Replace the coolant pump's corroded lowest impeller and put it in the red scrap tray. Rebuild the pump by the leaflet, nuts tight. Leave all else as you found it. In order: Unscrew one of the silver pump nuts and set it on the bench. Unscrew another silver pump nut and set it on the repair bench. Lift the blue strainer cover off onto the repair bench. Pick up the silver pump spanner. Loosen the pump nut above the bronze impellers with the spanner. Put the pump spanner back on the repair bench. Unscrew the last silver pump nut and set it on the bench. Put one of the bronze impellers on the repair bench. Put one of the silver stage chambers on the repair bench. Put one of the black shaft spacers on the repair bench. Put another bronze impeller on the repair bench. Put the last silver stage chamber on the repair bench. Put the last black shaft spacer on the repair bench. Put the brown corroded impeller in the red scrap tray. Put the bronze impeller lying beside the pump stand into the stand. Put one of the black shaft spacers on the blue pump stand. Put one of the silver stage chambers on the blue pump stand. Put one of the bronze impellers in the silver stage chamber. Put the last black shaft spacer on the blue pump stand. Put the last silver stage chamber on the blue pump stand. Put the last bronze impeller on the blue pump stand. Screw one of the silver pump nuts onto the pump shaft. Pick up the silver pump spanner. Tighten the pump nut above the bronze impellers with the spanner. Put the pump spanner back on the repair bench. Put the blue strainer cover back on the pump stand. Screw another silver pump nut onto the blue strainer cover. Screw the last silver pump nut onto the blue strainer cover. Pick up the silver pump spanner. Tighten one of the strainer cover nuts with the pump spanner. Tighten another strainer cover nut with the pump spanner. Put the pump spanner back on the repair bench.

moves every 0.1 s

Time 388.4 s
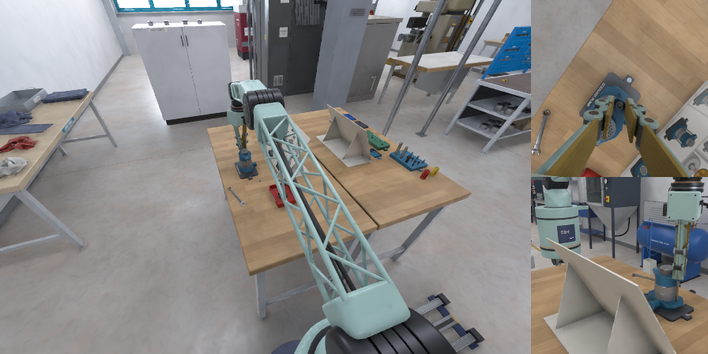C541 R463675523500600500565500576023e497569412

hold
hold
hold
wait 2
R500491500
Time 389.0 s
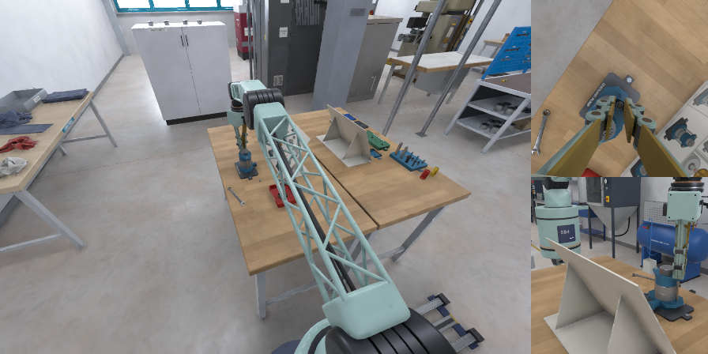C541 R463675523500600500565500576018e497569412

R500484500500499500500
R500485500500495500500
R500493501500490500500
R500499501500479500500
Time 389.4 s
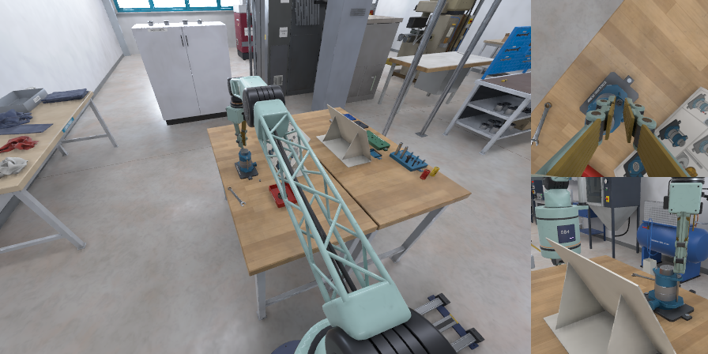C541 R463670523500600500556500583018e497566411

R500499500500468500500
R500500500500463500500
R500500500500461500500
R500500500500460500500
